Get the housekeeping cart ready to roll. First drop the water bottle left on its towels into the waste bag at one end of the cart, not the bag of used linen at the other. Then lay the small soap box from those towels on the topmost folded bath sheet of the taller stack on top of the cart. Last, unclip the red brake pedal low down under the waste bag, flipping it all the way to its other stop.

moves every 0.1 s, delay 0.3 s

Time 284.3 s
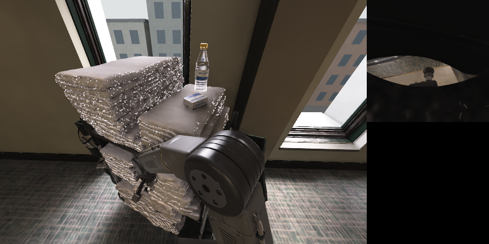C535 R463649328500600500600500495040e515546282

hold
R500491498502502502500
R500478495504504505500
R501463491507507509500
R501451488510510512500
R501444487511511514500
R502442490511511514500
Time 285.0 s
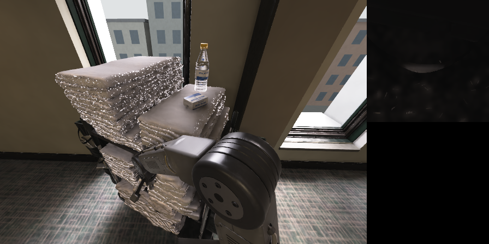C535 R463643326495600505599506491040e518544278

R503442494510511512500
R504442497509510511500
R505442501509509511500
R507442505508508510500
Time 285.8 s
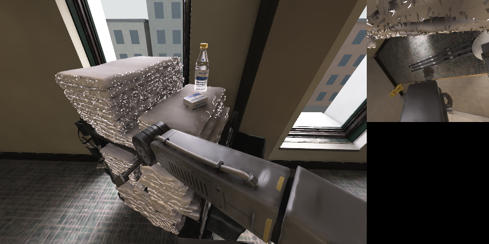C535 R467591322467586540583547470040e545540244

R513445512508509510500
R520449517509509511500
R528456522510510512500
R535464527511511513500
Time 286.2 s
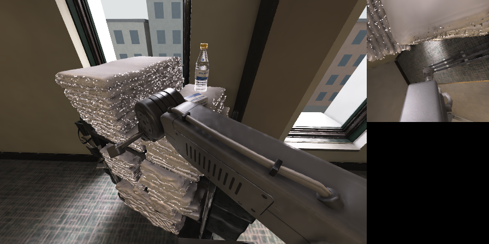C535 R471566326461575553572561467040e549541237

R541473531512511514500
R545481533512511513500
R545486535511511513500
R543490538510511513500
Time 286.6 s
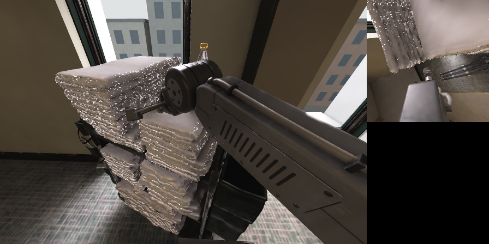C535 R484547337458557570553578468040e552543233

R540493542510511512500
R538496545510510511500
R535500547509509511500
R532503548509509511500
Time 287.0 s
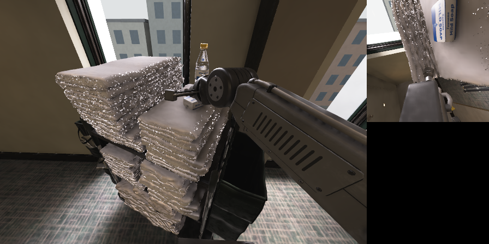C535 R504542353462536585531592475040e554544231

R529504547508508509500
R526504544507507508500
R521504537506506507500
R516503528505505506500
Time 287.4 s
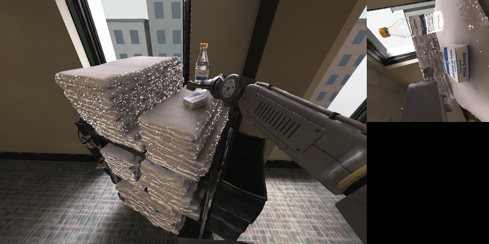C535 R518541371468520593514598484040e554542241

R509501517504503503500
R503501507
hold
R500500499
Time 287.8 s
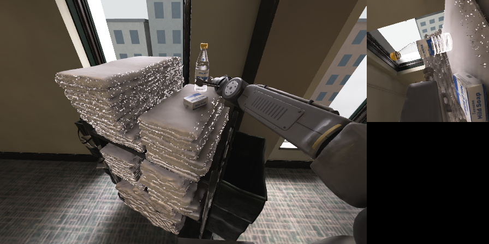C535 R529543388476508597502600493040e559541254

R500500500500500501460
R499501504
R497502512
R496502520
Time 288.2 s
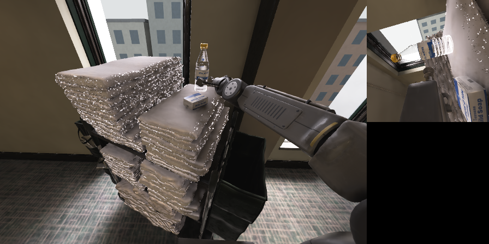C535 R529543389477507597502600494040e560542256

R494503526
R495504526
R496503521
R497502516499501500500
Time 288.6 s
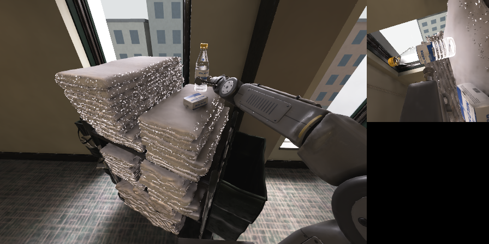C535 R528544396476507597501600494000e559542261

R497501513
R496500511500500500500
R498500509
R498500508
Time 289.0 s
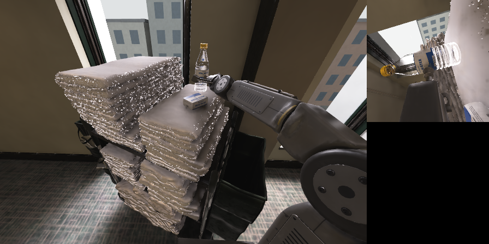C535 R526545405477507597501600493000e557542271

R497500508
R498500506
hold
hold
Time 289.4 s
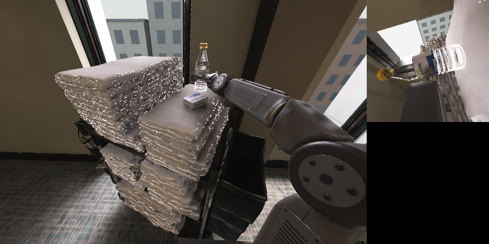C535 R525545409477507597501600493000e555543275

hold
hold
R502488499
R505474498
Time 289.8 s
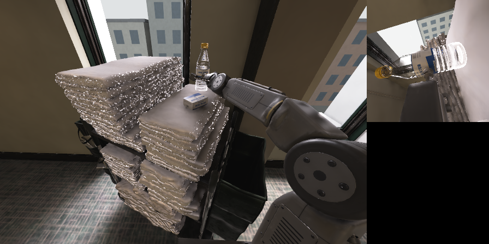C535 R525545410477507597501600493000e555543277

R508462494500500500500
R514459490499501500500e492497492
R524471484498503501500e495496485
R531487479497504501500e495495479
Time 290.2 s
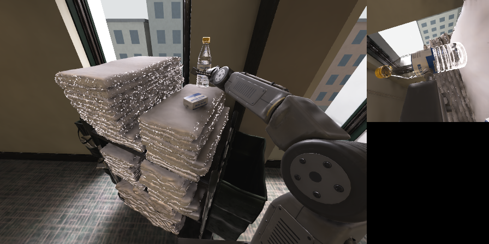C535 R526540410477508597501600493000e553542276

R530495479496503501500e493495478
R526500482496503501500e495496482
R525502483497503501500e503498484
R527502482496503501500e510500483
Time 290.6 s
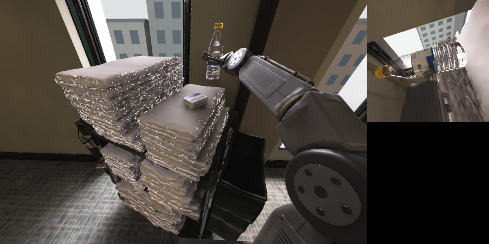C535 R537527402481511598500599488000e549541269

R533501477496504501500e514501480
R539502472495505502500
R542501469494505502500
R542502470494505501500
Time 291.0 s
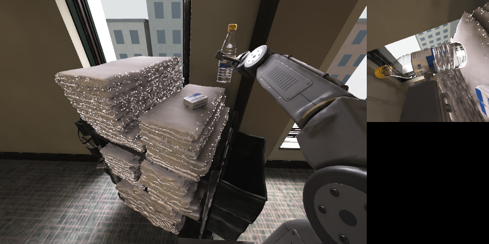C535 R549528393485517597497598482000e550540261

R541506471494505501500
R540511470493506502500
R536520471492507503500
R529529475492507502500
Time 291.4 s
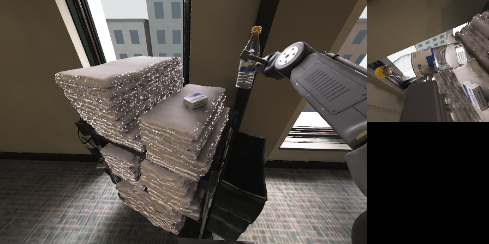C535 R567529380493526596493596474000e556541251

R521538480492507502500
R513545484492507502500
R505548488492506502500
R501550490493506502500
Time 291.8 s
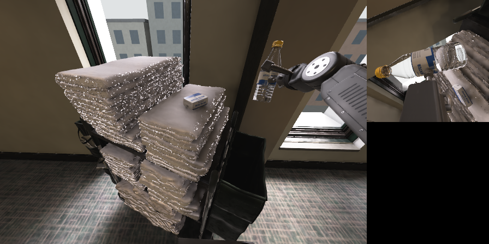C535 R581540368502536593487592464000e557542241

R499550492493506502500e494500495
R499550492493506502500
R499550492493506502500
R498550492493505502500
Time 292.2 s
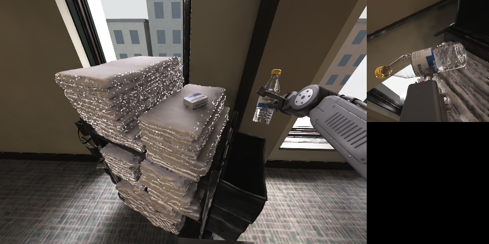C535 R584562363509547588480587456000e554543236

R499550492493505502500
R500550492493506502500
R499550494494505501500
R498550495495503501500
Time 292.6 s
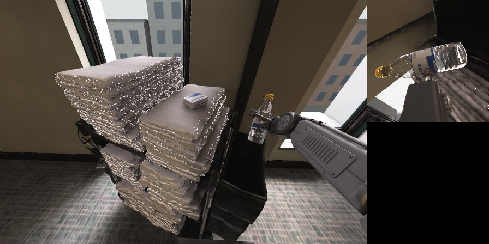C535 R583585359515556581473581449000e551542236

R499550496497503501500
R500549497498502501500
R500543499
R500535500
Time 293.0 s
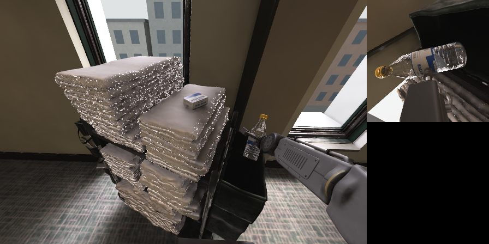C535 R583608357519563575468577444000e548540243

R500531499
R500529499
R500525500499500500530e509502518
R500514500
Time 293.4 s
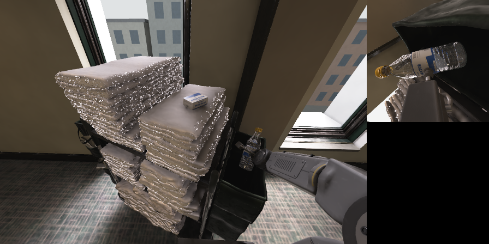C535 R583626356520564574467576444000e554540252

hold
hold
hold
hold
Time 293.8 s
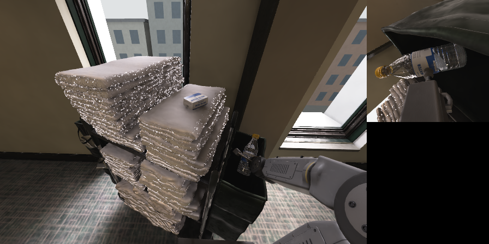C535 R583634356520564574467575443000e559541258

hold
hold
hold
hold
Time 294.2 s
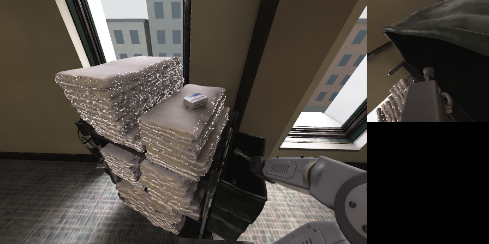C535 R583634356520564574467575443040e559541258

hold
hold
hold
hold
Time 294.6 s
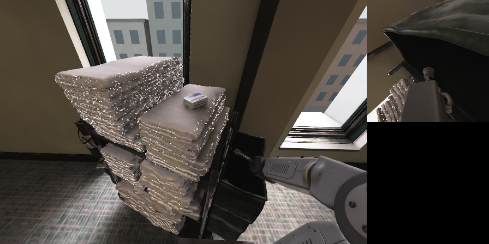C535 R583634356520564574467575443040e559541258

R500487500501499500500
R500472500502497500500
R500463499502496500500
R500458500503496500500
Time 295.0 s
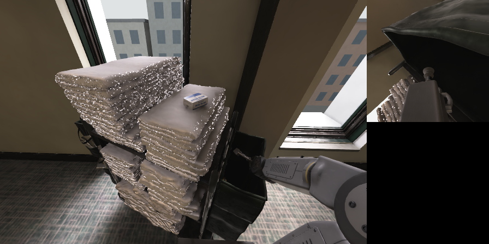C535 R582634356520564574467575443040e559541258

R499453500504495500500
R497448498504492499500
R495444497506490499500
R493443496507488500500
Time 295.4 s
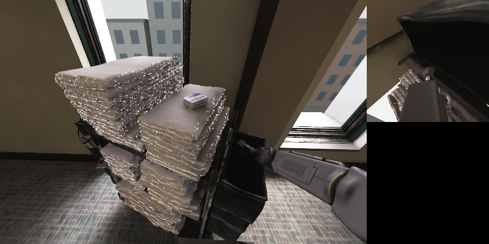C535 R583616356515561577470578444040e557541246

R491444495508487500500
R489445494509486499500e529521472
R487445493509484499500e533523477
R487445492510484500500
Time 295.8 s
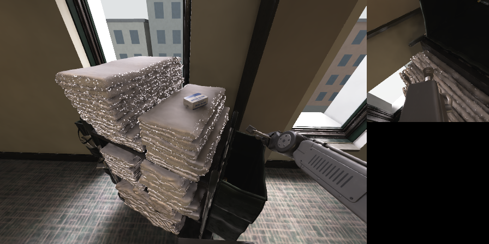C535 R580591354503554584480583448040e560546231

R482448494510484499500
R474452497510483499500
R464459500510482499500
R455471504510483499500
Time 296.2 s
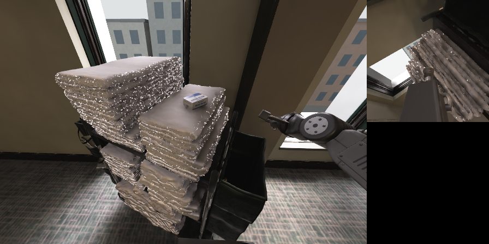C535 R574567351483541590492590457040e572555221

R448483507510484500500e522507519
R445493510509486500500e520504524
R447498511507488500500e514500526
R450500510507489500500
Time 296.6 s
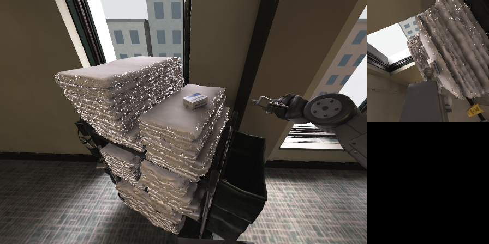C535 R560552351463530588503595469040e583560224

R457501508506491500500
R467501507504493499500
R478500504503495499500
R490500502
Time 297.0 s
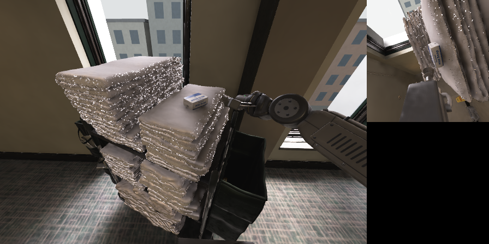C535 R534550357445519582508598483040e589560235

hold
hold
R497505503500499501460
R493510507
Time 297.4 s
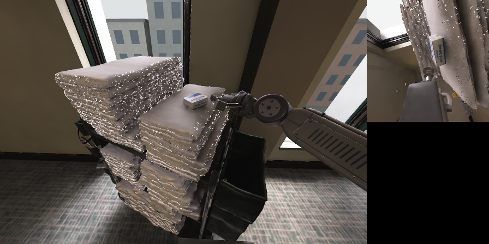C535 R526550358441517579510599487040e590559241

R489515511500499500500
R487517511500498500500
R489515510
R492512509500499500500
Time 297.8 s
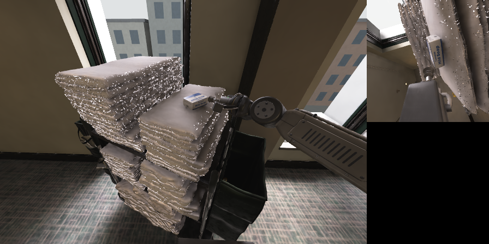C535 R524553360440516578510599487040e591559243

R492508508
R492505509
R493503508
R494502506
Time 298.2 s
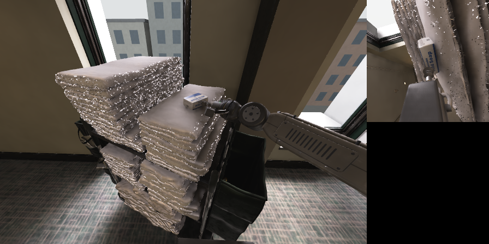C535 R519559365438516577510599487000e592559250

R495502506
R496501506
R497501504
hold
